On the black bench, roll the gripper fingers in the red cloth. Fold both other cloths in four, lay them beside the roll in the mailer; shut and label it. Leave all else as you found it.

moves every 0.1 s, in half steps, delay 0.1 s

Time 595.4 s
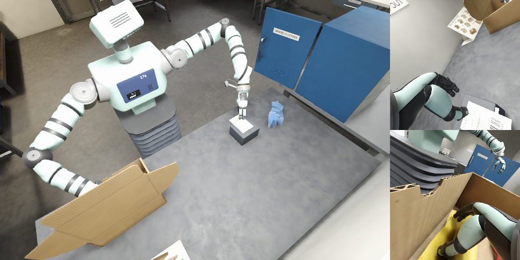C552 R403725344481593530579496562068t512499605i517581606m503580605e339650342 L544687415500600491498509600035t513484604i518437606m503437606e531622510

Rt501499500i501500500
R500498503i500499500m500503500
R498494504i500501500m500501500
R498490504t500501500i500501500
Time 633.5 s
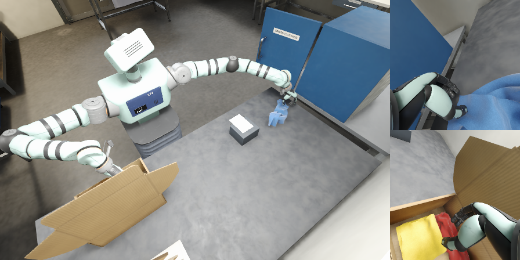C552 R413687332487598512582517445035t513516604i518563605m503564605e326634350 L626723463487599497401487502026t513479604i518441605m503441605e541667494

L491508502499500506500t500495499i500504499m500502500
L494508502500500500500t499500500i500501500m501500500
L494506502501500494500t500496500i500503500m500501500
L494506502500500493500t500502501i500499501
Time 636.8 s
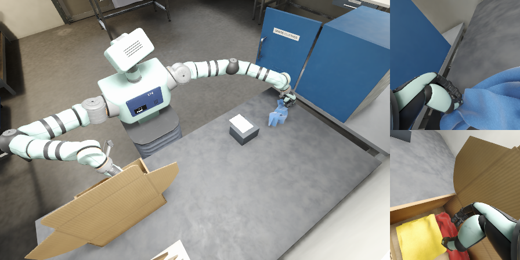C552 R413687332487598512582517445035t513516604i518563605m503564605e326634350 L627727463488599497401488502000t513464602i518455604m503454604e541670493

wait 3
Lm500501500
hold
Lt500497499
hold
hold
L497494500
hold
L498490501t500499500i500501500m500499500
L498486501t500505501i500496501m500496501
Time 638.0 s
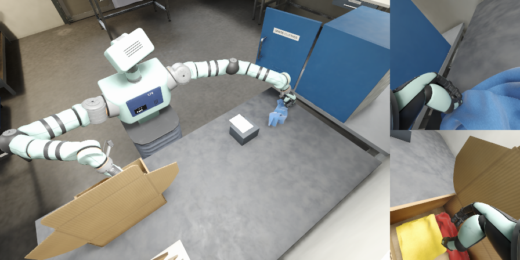C552 R413687332487598512582517445035t513516604i518563605m503564605e326634350 L627727463488599497401488502000t513464602i518455604m503455604e541669493

L498484501t500509502i500493501m500493501
L497484500i500494501m500495501
L497484500500498500500t500509501i500493501m500494501
L496484501500496500500t500504500i500497500m500497500
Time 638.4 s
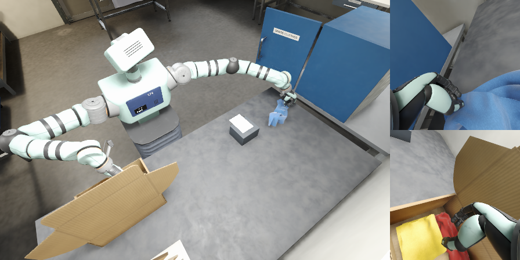C552 R413687332487598512582517445035t513516604i518563605m503564605e326634350 L627725463488599497401488502010t513471604i518449605m503449605e541668493

L496482501499494498500t500506500i500494500m500494500
L497480500499494498500t500502500i500498500m500498500
L496480498499494498500t500506500i500494500m500494500
L496482498499494498500t500503500i500497500m500498500
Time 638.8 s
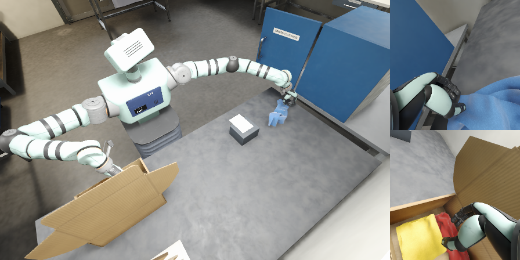C552 R413687332487598512582517445035t513516604i518563605m503564605e326634350 L627721462489599495401489498020t513476604i518444605m503444605e541666494

L494482499500494500500t500507500i500494500m500494500
L494480499500494500500t500503500i500498500m500498500
L496482498499494498500t500506500i500494500m500494500
L497484500499494498500t500503500i500498500m500498500
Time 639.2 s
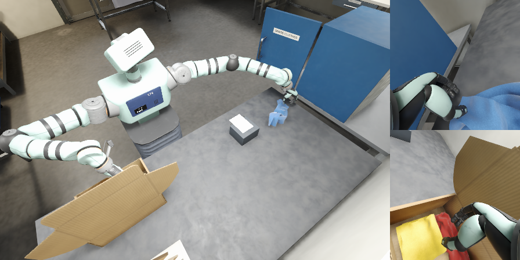C552 R413687332487598512582517445035t513516604i518563605m503564605e326634350 L627718462489599495401489493029t512482604i518440605m503440605e541664495

L497486500t500505500i500495500m500495500
L497488500500496500500m500497500
hold
Li500499500
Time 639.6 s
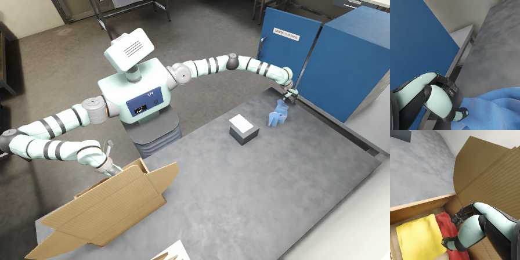C552 R413687332487598512582517445035t513516604i518563605m503564605e326634350 L627716461490599494401489489039t512486604i518435605m503435605e541663495

L496496501
hold
hold
L494496499499496498500
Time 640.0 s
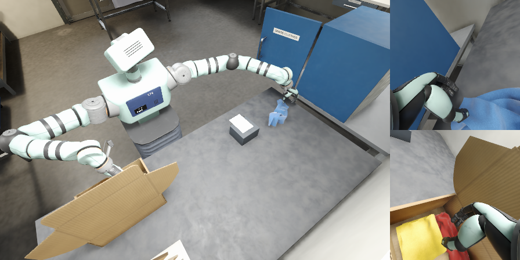C552 R413687332487598512582517445035t513516604i518563605m503564605e326634350 L626716461490599494401489489040t512487604i518434605m503434605e541663495

L493494498499490498500t500501500i500499500m500499500
L488494494499482498500
L483492491498474497500t500502500i500498500m500498500
L481490489499470496500
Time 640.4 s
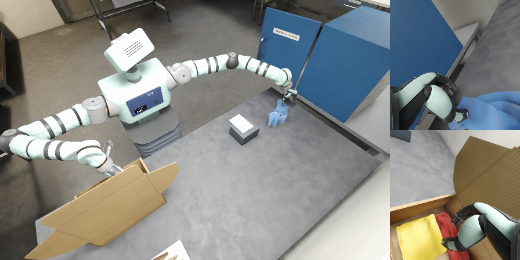C552 R413687332487598512582517445035t513516604i518563605m503564605e326634350 L625716460492599492403491479041t512488604i518434605m503433605e541662496

L481490489499470496500t500503500i500498500m500498500
L481492489498470497500i500498500m500498500
L481492489498470497500t501503500i500498500m500498500
L481490489499470496500i500498500m500498500
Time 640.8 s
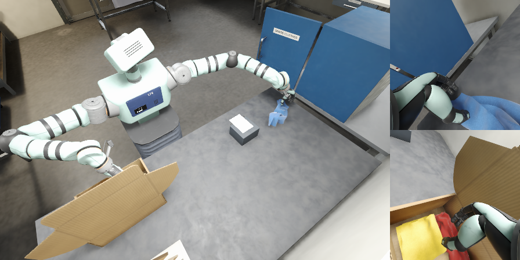C552 R413687332487598512582517445035t513516604i518563605m503564605e326634350 L621715457498599489411494454047t512490604i518431605m503431605e541660496

L481490489499472496500
L487492493499480498500
L490496497500488500500
L493496498500494500500
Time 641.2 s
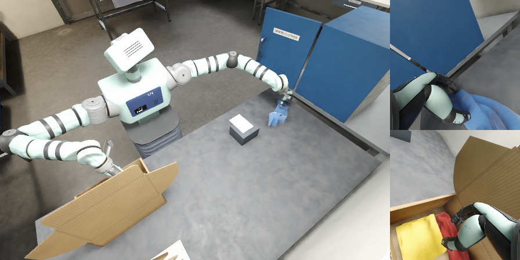C552 R413687332487598512582517445035t513516604i518563605m503564605e326634350 L619714455502599489420495441049t513492604i518430605m503430605e541660494

hold
hold
hold
L497502500500498500500t500501500i500499500m500499500
L497508500501496502500t500502500i500498500m500498500
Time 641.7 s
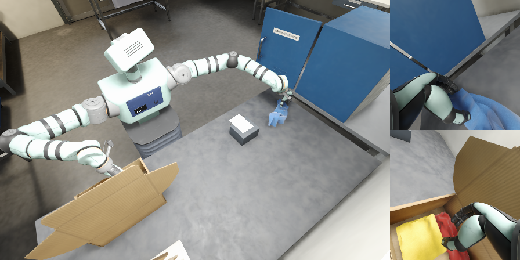C552 R413687332487598512582517445035t513516604i518563605m503564605e326634350 L619714455502599489420495440049t513492604i518430605m503430605e541660494

L498516497504494502500
L498524494506492501500t500502500i500498500m500498500
L497526492506494501500t500502500i500498500m500498500
L496524495506494501500
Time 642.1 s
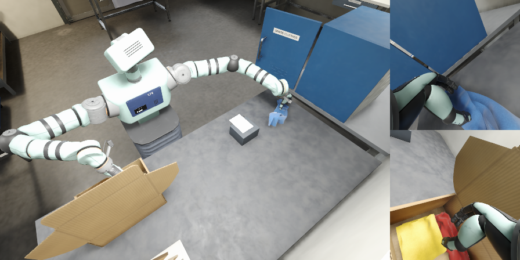C552 R413687332487598512582517445035t513516604i518563605m503564605e326634350 L619719454501600492423496436053t513493604i518428605m503428605e542664491

L499518498
L497514500
L496514501500500500500
L497512502
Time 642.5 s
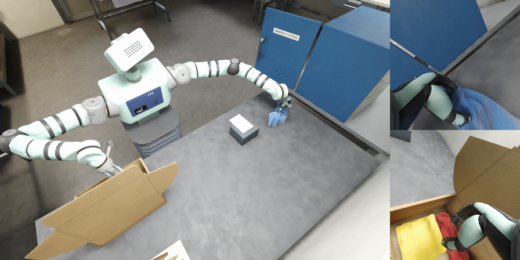C552 R413687332487598512582517445035t513516604i518563605m503564605e326634350 L618724453501600494425497434055t513494604i518427605m503427605e542668488

L498508501
L498502501
L498498501
Lt500498500i500502500m500502500
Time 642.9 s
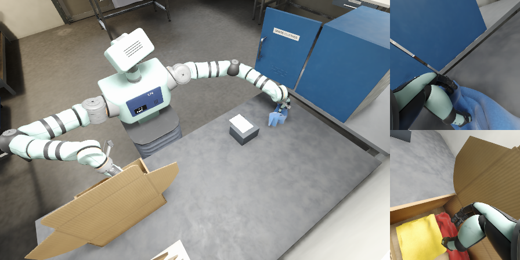C552 R413687332487598512582517445035t513516604i518563605m503564605e326634350 L619726453501600494425497434054t513494604i518427605m503427605e542669488

hold
L498496501t500496500i500503500m500503500
L500496503m500501500
Lt500492500i500505500m500502500
Lt500489500i499507500m500504500
hold
